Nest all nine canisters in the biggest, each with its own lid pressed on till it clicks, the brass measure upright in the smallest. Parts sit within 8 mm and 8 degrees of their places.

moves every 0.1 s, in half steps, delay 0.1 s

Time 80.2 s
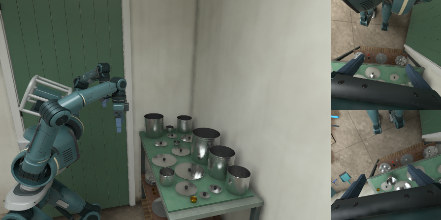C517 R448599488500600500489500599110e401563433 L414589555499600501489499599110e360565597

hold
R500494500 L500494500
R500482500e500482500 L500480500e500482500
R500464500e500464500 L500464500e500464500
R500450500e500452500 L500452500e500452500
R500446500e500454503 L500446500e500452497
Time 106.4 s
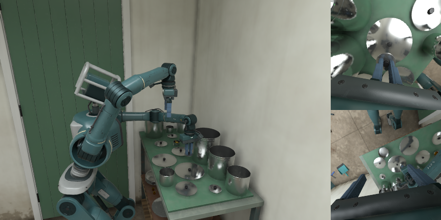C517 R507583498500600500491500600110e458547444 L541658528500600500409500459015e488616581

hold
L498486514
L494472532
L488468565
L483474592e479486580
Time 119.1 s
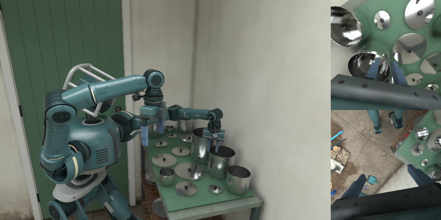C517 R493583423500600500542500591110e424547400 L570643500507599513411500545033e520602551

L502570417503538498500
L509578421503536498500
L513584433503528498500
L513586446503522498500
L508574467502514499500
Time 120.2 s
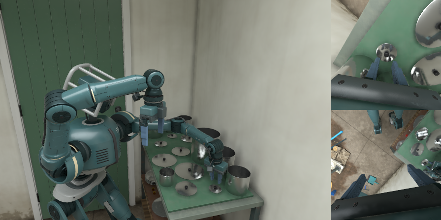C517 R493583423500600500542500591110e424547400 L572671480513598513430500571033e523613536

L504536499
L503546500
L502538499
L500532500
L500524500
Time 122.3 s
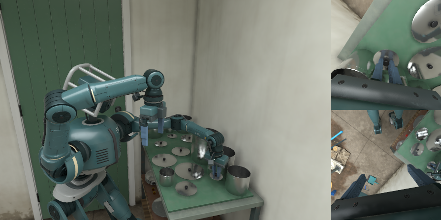C517 R493583423500600500542500591110e424547400 L572654483512598513426500567015e523607537

L498402551500478500500
L497414567500472500500
L496422580498466501500e485460548
L496436587501464502500e479456553
L496448590501462502500e478456551
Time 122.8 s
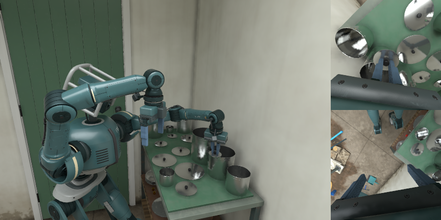C517 R493583423500600500542500591110e424547400 L572633503508598516410500544015e520596548

L496462590500462500500e477470554
L497472591500460500500e474474553
L497480591500462500500e475480550
L497486591500462500500e478490548
L496492590500462500500
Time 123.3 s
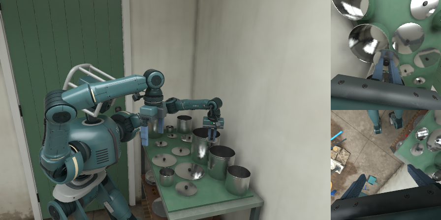C517 R493583423500600500542500591110e424547400 L571627526502598518400501510015e514590562

L497498584501464502500
L498502566501472502500
L500502544500482500500
L500502520500492500500
L500500507
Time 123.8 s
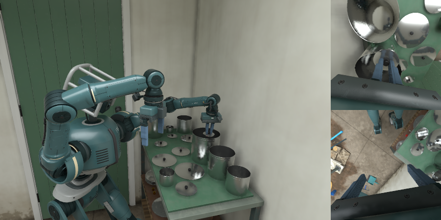C517 R493583423500600500542500591110e424547400 L571627539499598518400500492015e511592569

hold
hold
B500501501
B497505511
B491511529
B486518546
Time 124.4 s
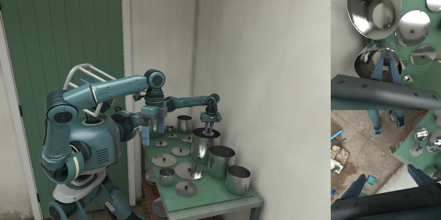C517 R495583431500600500537500593110e426547403 L568627550497598518401500487015e508592574

B483521554
B485520550
B489515536
B495508518
B497506514
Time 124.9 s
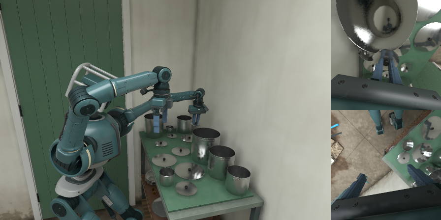C517 R500583453500600499525501597110e436547417 L555627581495598517404500474015e491592599

B495511526
B490519544
B488524553
B489523550
B492517536
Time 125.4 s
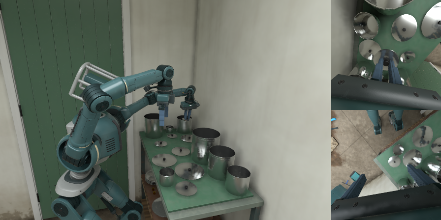C517 R503583476500600499511501599110e445547432 L540627611493598516408500460015e474592619

B496508517
hold
hold
hold
hold
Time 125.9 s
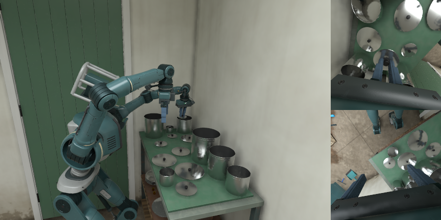C517 R503583480500600500508500600110e446547435 L537627616492598516409500458015e470592623

hold
hold
hold
hold
L495504514500494500500
L488510531500486500500
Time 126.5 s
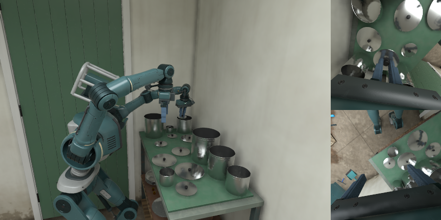C517 R503583481500600500508500600110e446547435 L536627617492598516410500457015e469592624

L479518553500476500500
L474524566500470500500
L470528574500466500500
L469532577500464500500
L469534577500464500500
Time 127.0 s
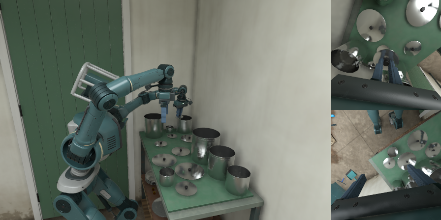C517 R503583481500600500508500600110e446547435 L530634633488598513424500435015e463597630

L469536580500464500500
L469538577500466500500
L468542578501464502500
L469548577501464502500
L469554577500464500500
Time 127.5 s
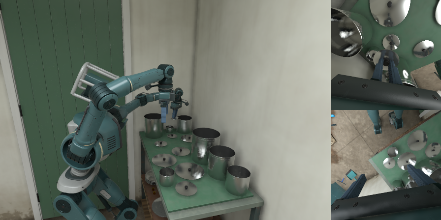C517 R503583481500600500508500600110e446547435 L521646656484598508452500412015e458602634

L471560573500468500500
L473566569500470500500
L478572555502474499500
L487570539502482499500
L494554522500490500500
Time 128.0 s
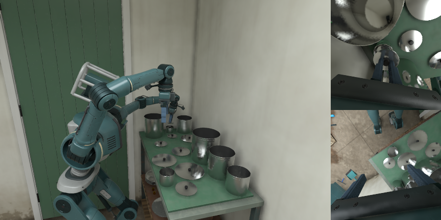C517 R503583481500600500508500600110e446547435 L516663670482598505473500404015e457608636

L499538508500496500500
L500520500
hold
hold
hold
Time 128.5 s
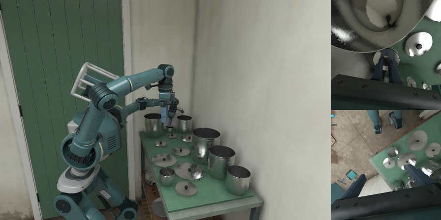C517 R503583481500600500508500600110e446547435 L516667671483598505474500403015e457610635

hold
L500504500
L497510500
L497516500
L499516498
L500516500
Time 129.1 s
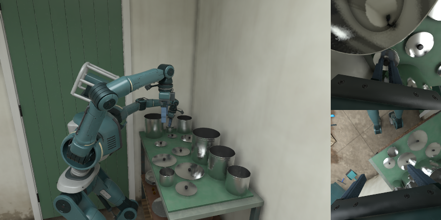C517 R503583481500600500508500600110e446547435 L515670670483598505474500404015e457611636

L500516500
L500520500
L500528503
L500532503
L500532503
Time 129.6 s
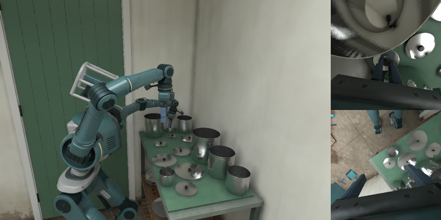C517 R503583480500600500508500600110e446547435 L515670670483598505474501403015e457611635

L500534503
L500534503498500501500
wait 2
L498514501
L499492498e497486502
L507464482e498480501
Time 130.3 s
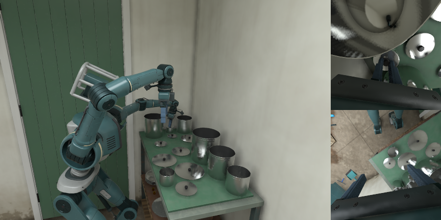C517 R503583481500600500508500600110e446547435 L515670670483598505474500403015e457610636

L516440461
L524434435500498500500
L531444420
L534454408498498501500
L533462402498498501500
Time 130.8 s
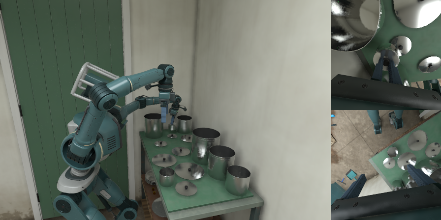C517 R503583481500600499508501600110e446547435 L522656654483598504475500403015e458606635

L530468399500496500500
L530472399500496500500
L526474397e524480482
L525476395498498501500
L523478392
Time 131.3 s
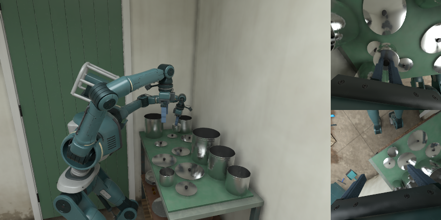C517 R503583481500600499508501600110e446547435 L529649627482598504478500402015e464601631

L519482394500496500500
L515484392500496500500
L513486392
L508488393498498501500
L506488389498496501500
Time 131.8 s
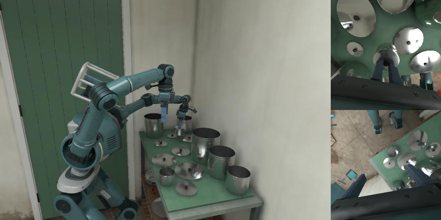C517 R503583481500600499508501600110e446547435 L532644596482598504481500402015e472599624

L502488390e533482464
L500490391500498500500e533482461
L497490394499496498500e532482459
L493494391
L490494391500496500500
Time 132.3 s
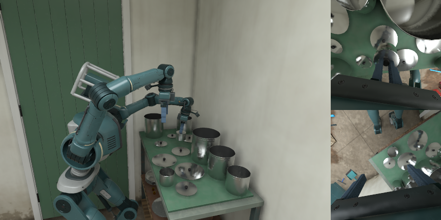C517 R503583481500600499508500600110e446547435 L531642568483598503484500401015e480595613

L486494389
L483496391500498500500
L478498392498498501500
L477500393498496501500
L475500394500496500500
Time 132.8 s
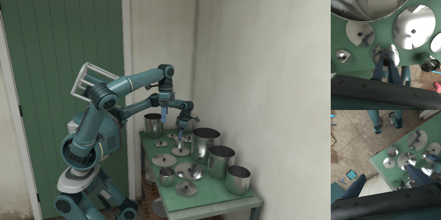C517 R503583481500600499508501600110e446547435 L526642540482598503486500401015e488592599

L469502394500496500500
L467504393e521486433
L463506395500498500500
L463506398500496500500
L461512399
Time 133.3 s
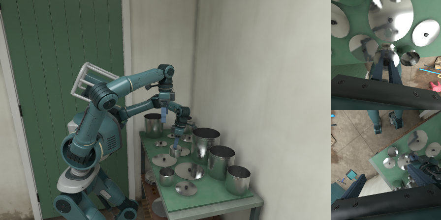C517 R503583481500600499508501600110e446547435 L516643513482598503489501401015e493590581

L458516402
L458522409497498500500
L462526421
L475530449500498500500
L488528474
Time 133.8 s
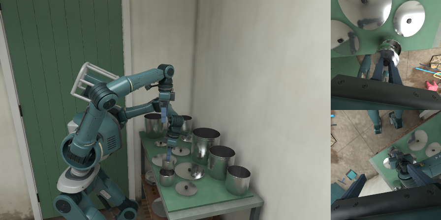C517 R503583481500600500508500600110e446547435 L507650494482598502491500400015e495592566

L496518491
hold
hold
hold
L501508502500498500500
L502522503
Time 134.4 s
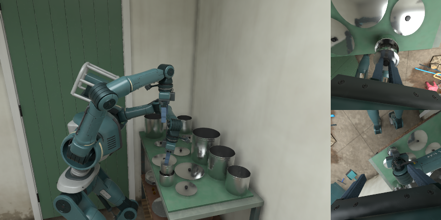C517 R503583481500600500508500600110e446547435 L507652493482598502491500400015e496593565

L501540502
L501554502
L500562500
L500562500
L500546500
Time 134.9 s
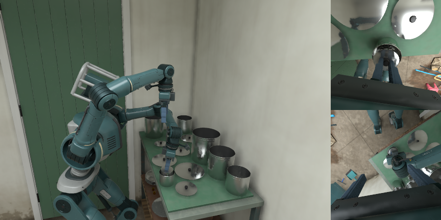C517 R503583481500600500508500600110e446547435 L507667493482598502491500400015e497600565

L500528500499500498510
L500512500499500498506
hold
hold
hold
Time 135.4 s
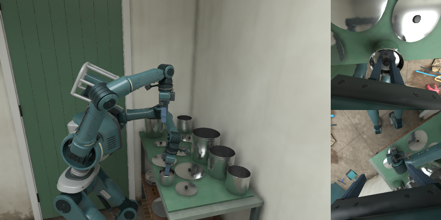C517 R503583481500600500508500600110e446547435 L507669493483598501491500400021e498602565

hold
L500490500
L500478500
L500468500
L500464500501500502511
L500466500
L499474498
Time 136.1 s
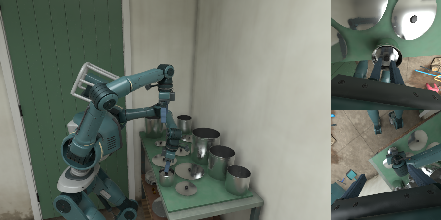C517 R503583481500600500508500600110e446547435 L507662493482598502491500400032e497598565

L500486500
L500494500
hold
hold
hold
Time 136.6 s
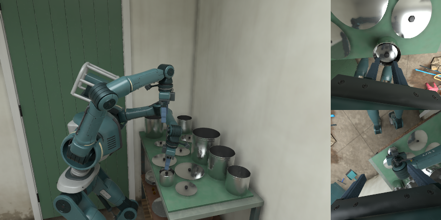C517 R503583481500600500508500600110e446547435 L507660493482598502491500400032e497597565

hold
R500498500 L500498500
R500488500e500488500 L500490500e500484500
R500476500e500474500 L500476500e500470500
R500462500e500462500 L500462500e500458500
R500452500e501458502 L500452500e500454500
R500446500e500456503 L500446500e498452501
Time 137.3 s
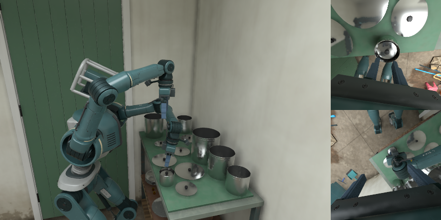C517 R503575481500600500508500600110e446540435 L507652493482598502491500400032e497589565

R500452500e501456502 L500452500e500454500
R500452500e500456500 L500454500e500454500
R500456500e500456500 L500456500e500456500
R500456500e500456500 L500456500e500456500
R500458500e500456500 L500456500e500456500
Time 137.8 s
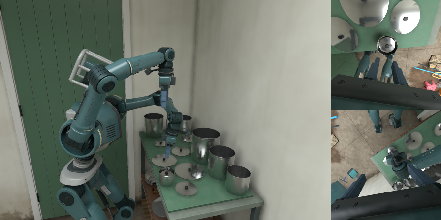C517 R503562481500600500508500600110e446529436 L507639493482598502491500400032e496577565

R500458500e500456500 L500456500e500456500
R500458500e500456500 L500458500e500458500
R500456500e500456500 L500458500e500458500
R500456500e500456500 L500456500e500456500
R500458500e500458500 L500458500e500458500
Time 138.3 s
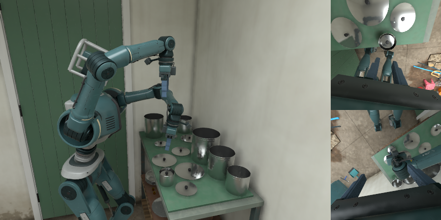C517 R503551481500600500508500600110e446517436 L507628493482598502491500400032e496566565

R500460500e500458500 L500460500e500458500
R500460500e499458498 L500462500e500458500
R500468500e499458496 L500468500e501462502
R500480500e499468496 L500480500e501474502
hold
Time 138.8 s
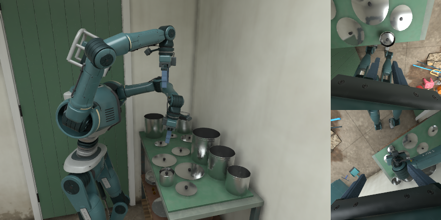C517 R503543481500600500508500600110e446507435 L507620493482598502491500400032e497556565

L500500500
hold
hold
hold
L503506520500504500500
L505514544500508500500
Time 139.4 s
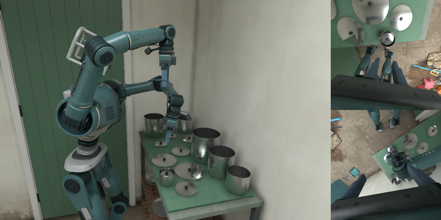C517 R503543481500600500508500600110e446507435 L507620494482598502491500400032e497556566

L506524572500512500500
L507530591500514500500
L507534604500516500500
L507536609500518500500
L509536607500518500500
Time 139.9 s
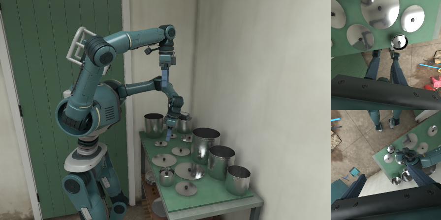C517 R503543481500600500508500600110e446507435 L509628518483598504478500403032e495560586

L509536607500518500500
L508536606502518499500
L508534606502518499500
L509534605500516500500e462510570
L509534605500516500500
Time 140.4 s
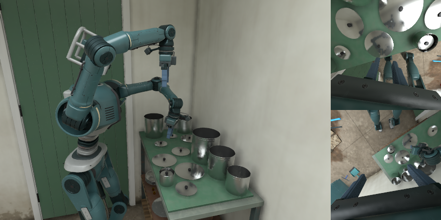C517 R503543481500600500508500600110e446507435 L511636543484598506464500407032e487565607

L509536607502518499500
L509536607503518500500
L509536607500518500500
L509536607500518500500
L508534606500518500500
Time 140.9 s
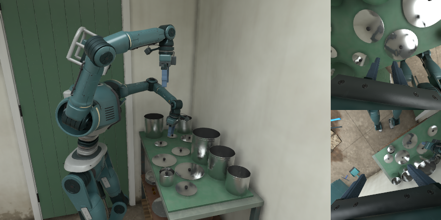C517 R503543481500600500508500600110e446507435 L514646573485598509448499415032e475569622

L508534606502516499500e459508535
Re500500500 L509536607502516499500
L511534606502518499500
L508534606500518500500
L507538604500518500500
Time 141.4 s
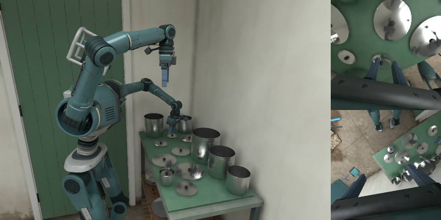C517 R503543481500600500508500600110e446507435 L516654598486598511437500423032e465571631

L508536606502518499500
L509534607502518499500
L509534605500518500500
L511534606500518500500
L509534605502518499500
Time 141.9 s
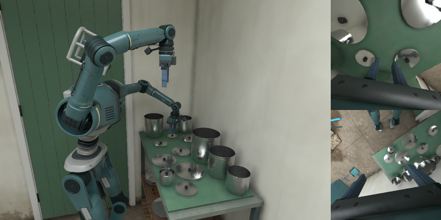C517 R503543481500600500508500600110e446507435 L519665628488598513424499435032e460576634

L507532599502516499500
L506524572502512499500
L505516551500510500500
L503508525
hold
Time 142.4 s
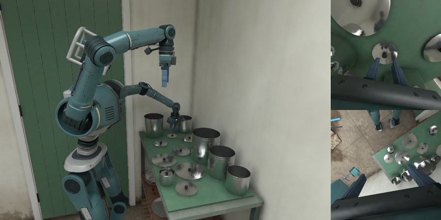C517 R503543481500600500508500600110e446507435 L520670645489598514418499443032e461579633

hold
hold
hold
L500518500
L498536501
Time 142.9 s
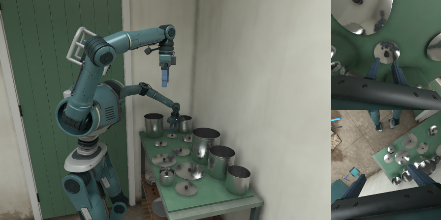C517 R503543481500600500508500600110e446507435 L520672645489598515418500443032e461580633

L498544501
L500538503
L500532500
L500524500
L500514500
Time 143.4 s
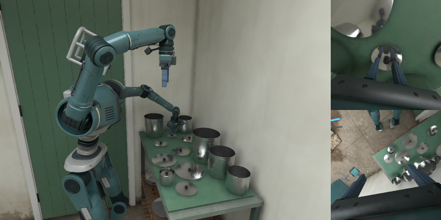C517 R503543481500600500508500600110e446507435 L520681646489598515418499443032e464584631

hold
hold
L500502500500500500468
hold
L500504500
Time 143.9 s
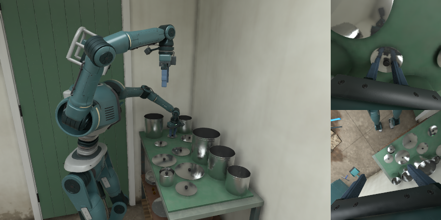C517 R503543481500600500508500600110e446507435 L520681645489598515418499443021e465584630

hold
hold
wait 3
L500484500
L500464500
L500452500
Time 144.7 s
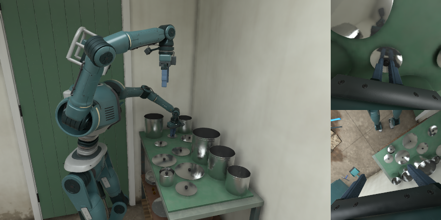C517 R503543481500600500508500600110e446507435 L520678645489598515418500443015e463583632

L498458501
L500474500
hold
hold
hold
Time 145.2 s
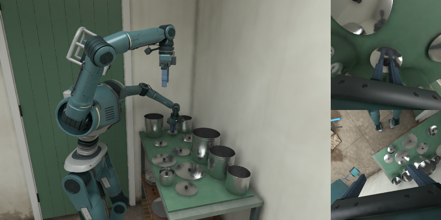C517 R503543481500600500508500600110e446507435 L520672646489598515418500443015e461580633

B500500499
B500500489
B500500471
B500500454
B500500446
B500500450
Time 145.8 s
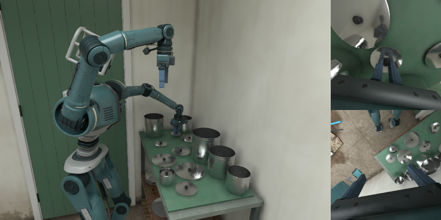C517 R500543472500600499517501598110e437507431 L532672634491598515413499451015e475580626

B500500464
B500500483
L500500503499500498500
hold
L500500500
